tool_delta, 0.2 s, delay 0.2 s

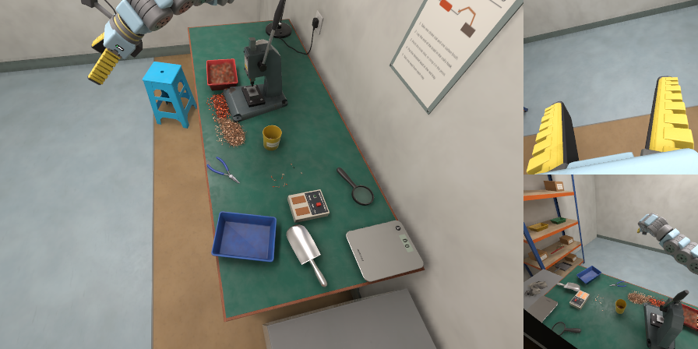R -418 399 568, -80 58 -15, -23 -7 97, 92. Base. Camera 844, 3 85 52, 100 -3 0

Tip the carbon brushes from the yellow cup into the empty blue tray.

R482498513
